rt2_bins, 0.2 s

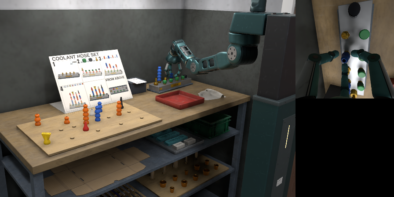R 732 -219 79, 19 -10 -98, -86 47 -22, 38, tips 0 -26 152, 24 14 152, -24 14 152. Base. Camera -679 1184 548, 73 -62 -31, -64 -77 2

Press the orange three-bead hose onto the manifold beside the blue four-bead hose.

0 128 128 128 128 128 128 192 128 128 128 128 128 128 128 128 128 128 128 128
